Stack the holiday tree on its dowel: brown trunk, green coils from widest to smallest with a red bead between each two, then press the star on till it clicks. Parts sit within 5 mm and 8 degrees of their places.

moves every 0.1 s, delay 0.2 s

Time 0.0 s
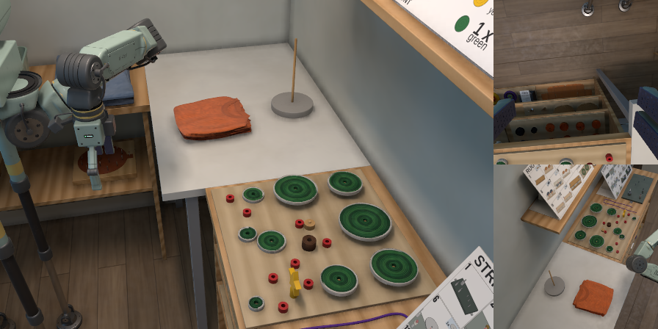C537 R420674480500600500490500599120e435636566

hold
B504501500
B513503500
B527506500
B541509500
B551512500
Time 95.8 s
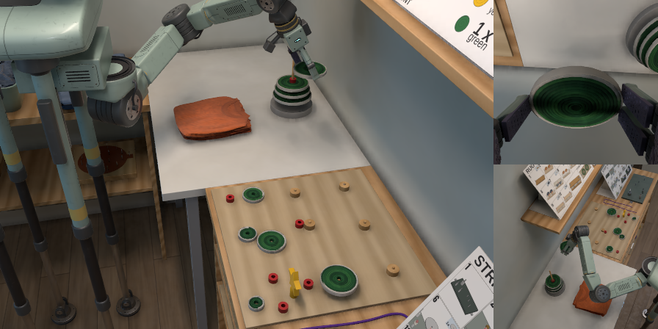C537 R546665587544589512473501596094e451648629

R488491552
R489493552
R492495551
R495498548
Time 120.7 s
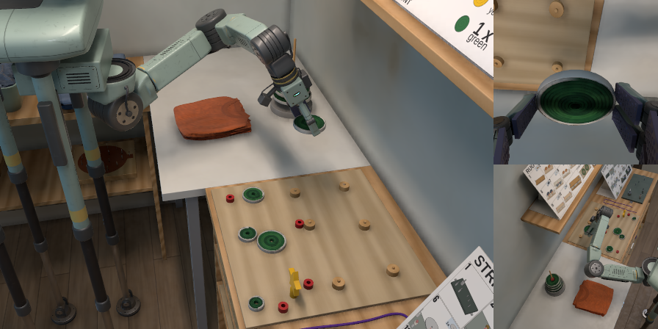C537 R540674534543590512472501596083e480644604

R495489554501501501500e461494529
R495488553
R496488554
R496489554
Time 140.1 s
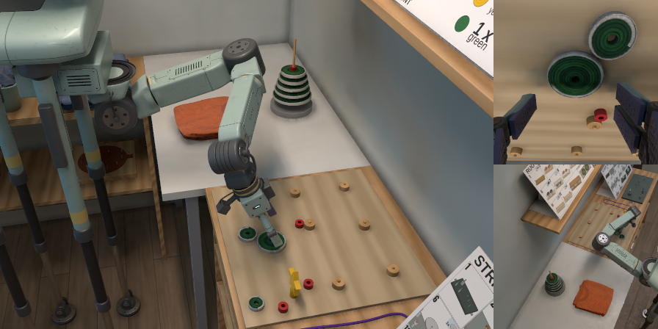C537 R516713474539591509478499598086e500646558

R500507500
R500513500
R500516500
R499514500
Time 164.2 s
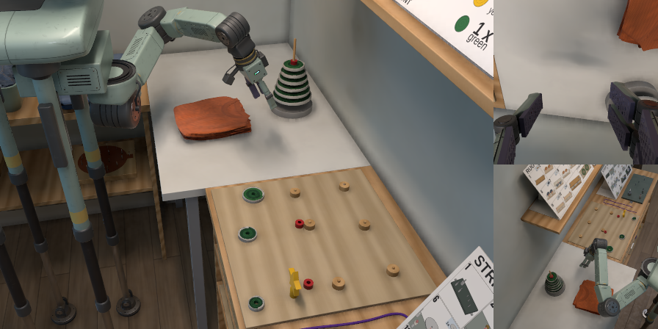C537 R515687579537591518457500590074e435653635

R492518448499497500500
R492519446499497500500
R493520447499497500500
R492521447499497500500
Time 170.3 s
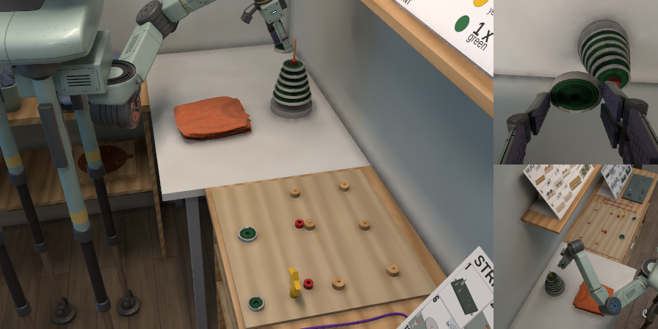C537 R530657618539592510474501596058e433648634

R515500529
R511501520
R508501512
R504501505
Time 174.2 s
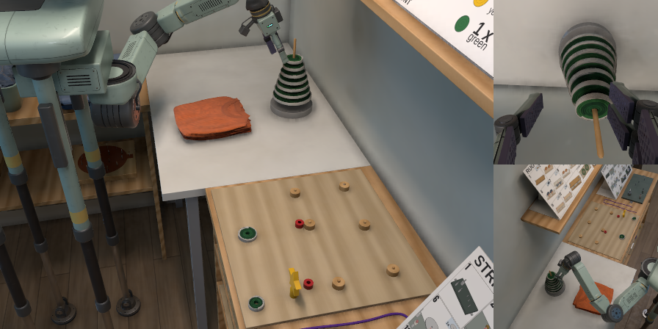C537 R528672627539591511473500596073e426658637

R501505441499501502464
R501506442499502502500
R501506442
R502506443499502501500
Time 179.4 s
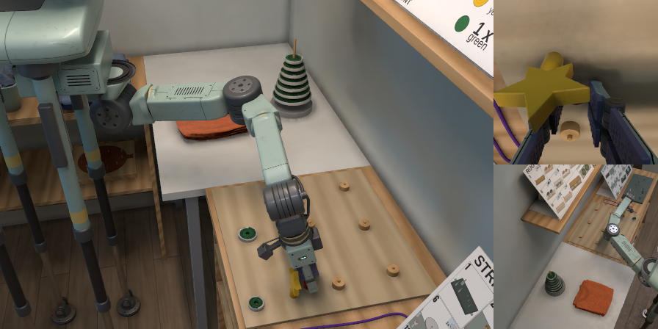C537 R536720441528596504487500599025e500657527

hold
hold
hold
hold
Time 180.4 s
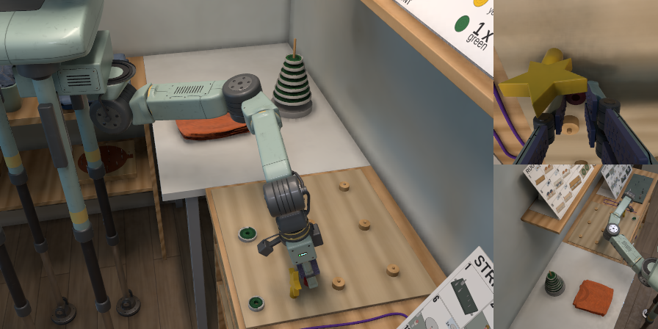C537 R536717442528596504487500599021e500656527

R500475545
R500476551500499501500
R500478554501498501500
R500480554501498501500
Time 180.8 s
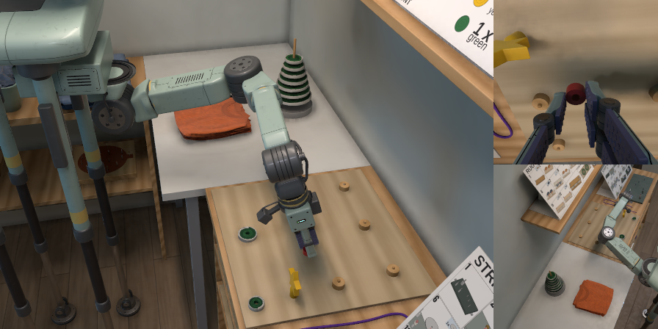C537 R536706457528596503487501599021e501650541

R500480554501498501500
R500480555500497501500
R500482555500497501500
R500483555501497501500
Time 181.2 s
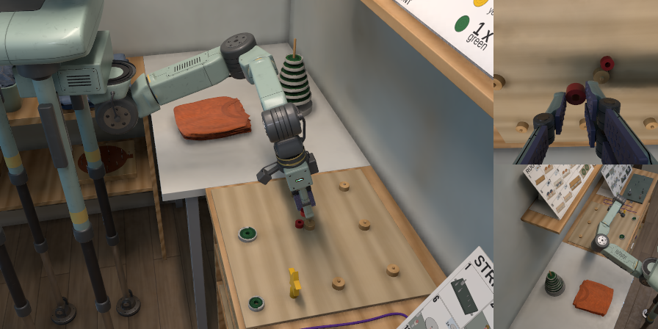C537 R536697479528596504484501599021e498644562

R501482555501497500500
R501482556501497500500
R501483557500497501500
R500484555500497501500
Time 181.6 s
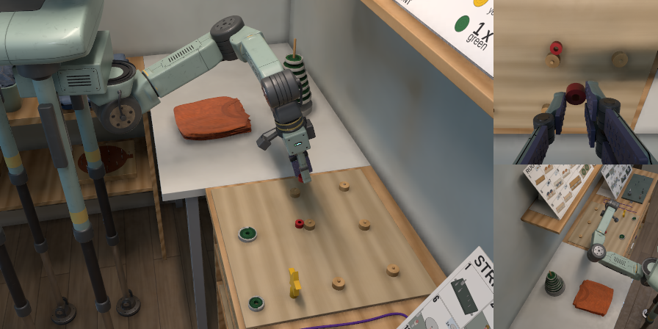C537 R536691499528596505481501598021e491640582

R500484556501497501500
R500484556501497500500
R501484556501496500500e473503533
R501485555500496500500
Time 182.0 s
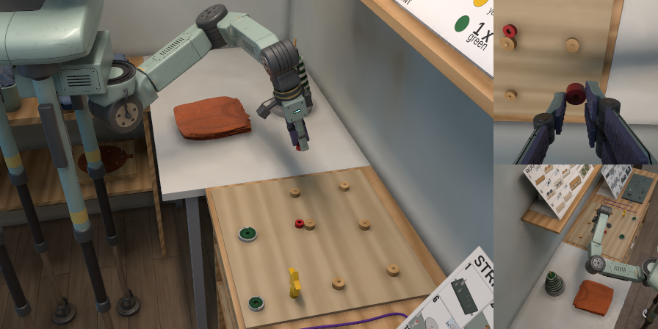C537 R536683526527596506476500597021e481639599

R501486555500497501500
R501485555501497501500
R501485556501497500500
R501486556501497500500
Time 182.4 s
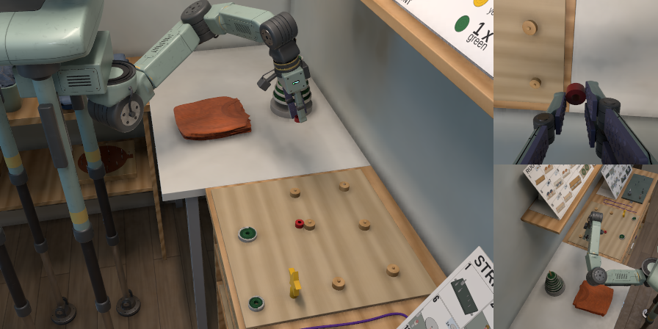C537 R537676549526596507472501596021e469641613

R501486557501497500500
R501486556500497500500
R501486555500497500500
R501486557
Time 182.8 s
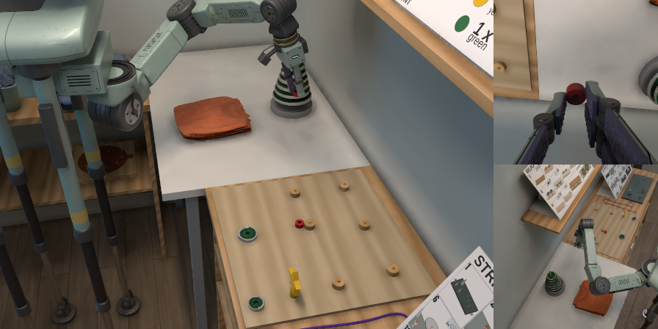C537 R537670572526596509468500595021e458642621

R502486556501498500500
R502486557501498500500
R502487555
R502488555
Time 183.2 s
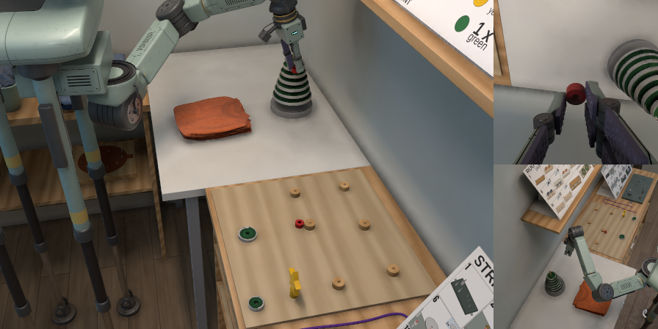C537 R538664596526596509465501594021e449643627

R503489555501499499500
R503490552
R503491548
R503493540
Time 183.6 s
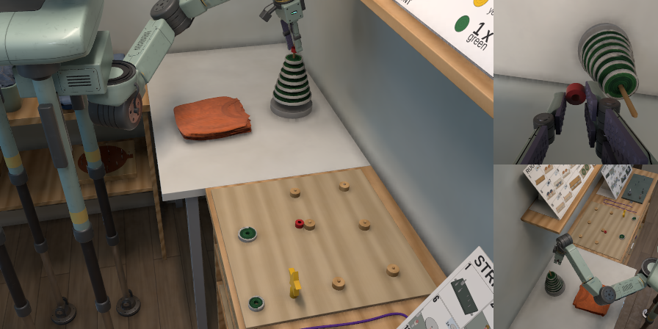C537 R539659619526596509464500593021e445643628

R504495532
R504497522
R503499514
R501500507
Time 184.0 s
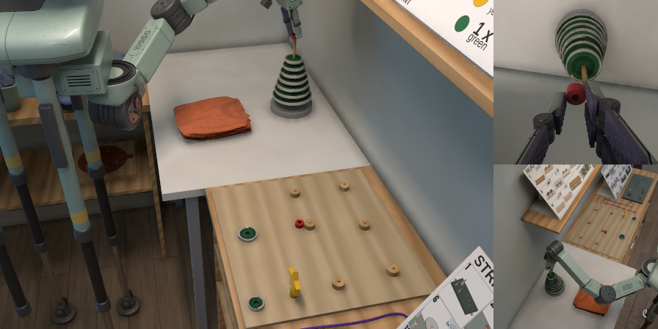C537 R540657634526596510464500593021e445642628

R501500502500500500500
hold
hold
R500502499
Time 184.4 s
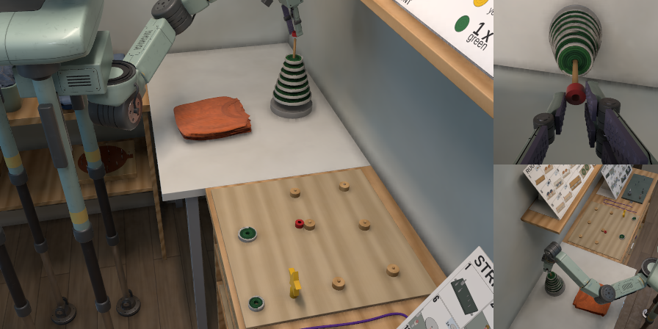C537 R541657638526596510464500593021e446642627

R500505499
R500508500
R500510500
R499513500
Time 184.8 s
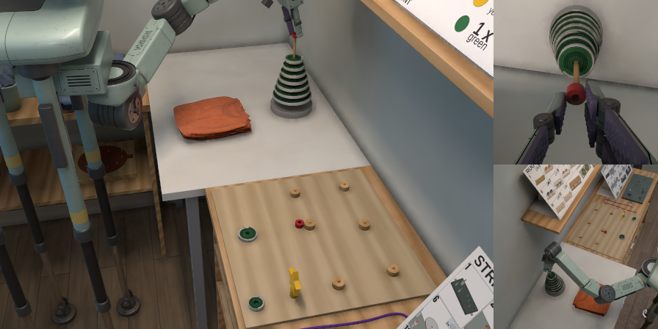C537 R541657638526596510464500593021e446642628

R499518500
R500525500
R501530500
R500527500
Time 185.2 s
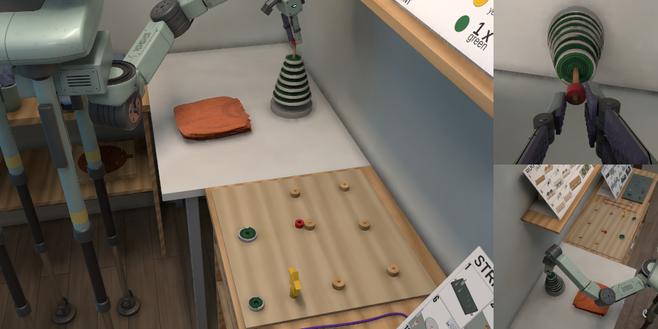C537 R540663638526596510464500593021e444645629

R500519500
R500511500
R500505500500500500513
R500502500
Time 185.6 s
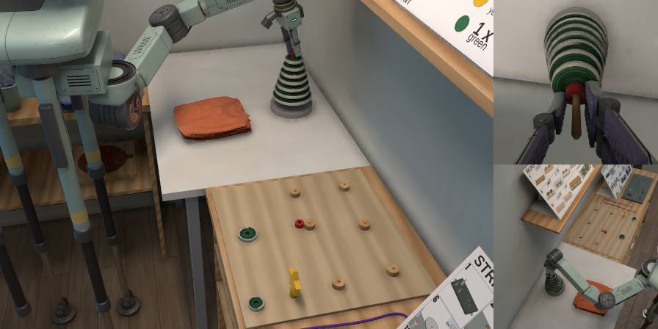C537 R541674638526596510464500593021e442651632

hold
hold
hold
hold
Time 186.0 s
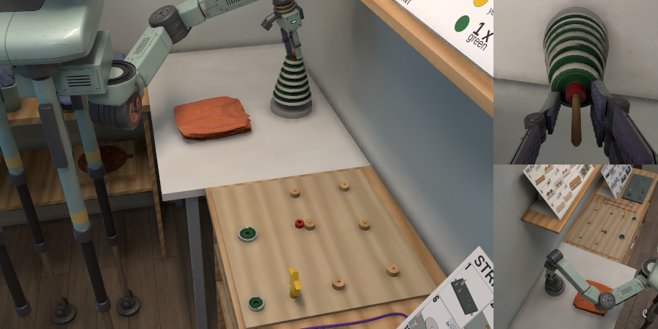C537 R541675638526596510464500593034e442652632

R494497498
R487493495
R480489492
R476487488500500500528
R476491480
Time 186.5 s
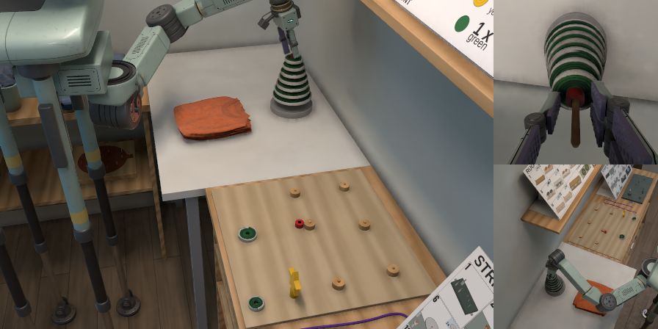C537 R538674637526596510464500593034e439651633

R479496469e485502504
R482501456e488502503
R484505449500501500500e487488499
R486508444e489484497
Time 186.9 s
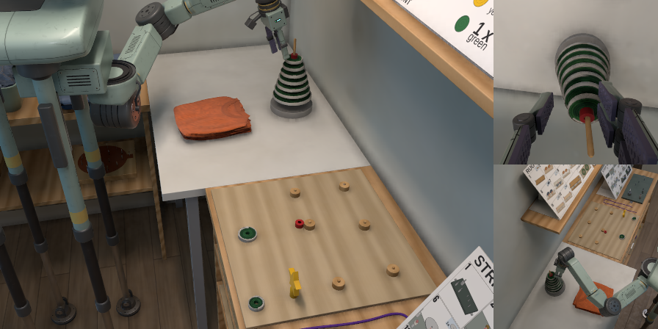C537 R528670629527596511464500593050e432650635

R487510444499501499500
R489511445499501499500
R489511445500501499500
R489511444500501499500
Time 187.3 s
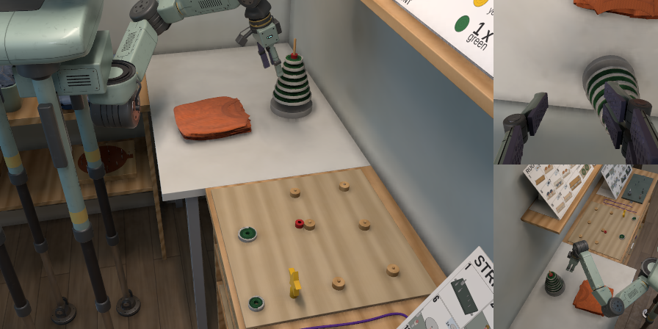C537 R522674604528595511465500594062e428646634

R490512444499501499500e519499496
R491512444499501499500e524499494
R491513444500501498500e527495491
R491513443e529489487
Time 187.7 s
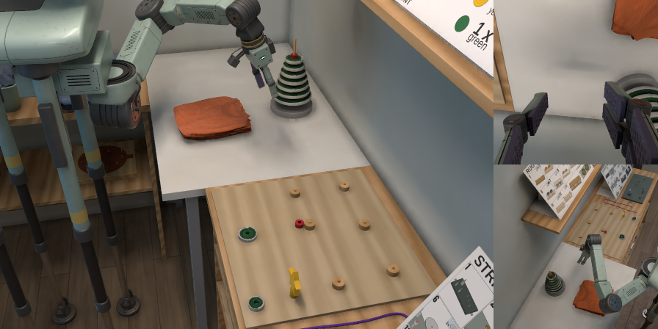C537 R518678583530595511465500594062e433644632

R491513444500502498500
R491514445
R491515446500501499500e540493478
R492515445500501498500e549503475
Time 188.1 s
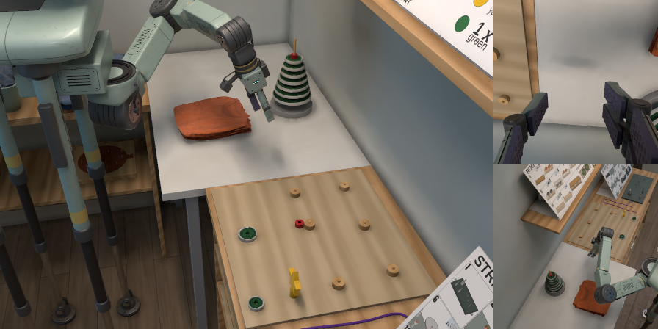C537 R514683560533594512467500594062e444640627

R492515446e551507471
R492516445500501498500e548499464
R492516446500502498500e547502458
R492516446e547508455
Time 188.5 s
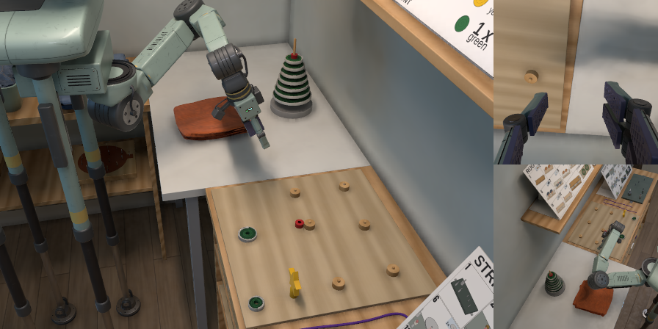C537 R510690534535593512468500595062e464639616

R492518445500501499500e543503450
R492519446500501499500e535497447
R492519447e530497445
R493521448499501499500e525499445
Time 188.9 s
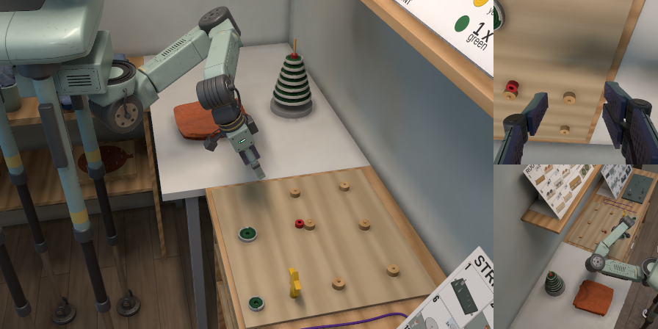C537 R507696514537592512469500595062e483640597

R493522450e521502445
R494521456500501499500e518507451
R495519464
R497515475
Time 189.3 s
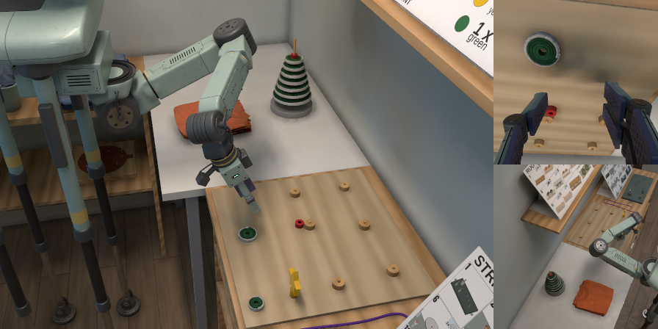C537 R503706490538591513470500595062e494639574

R498511484
R499506492
hold
hold
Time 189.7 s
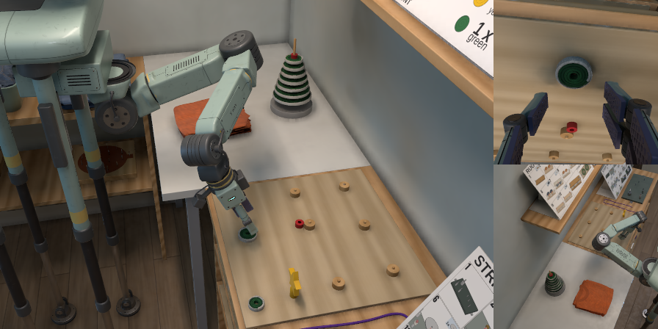C537 R502712481539591513470499595062e498642560

hold
R500507500
R500514500
R501516500
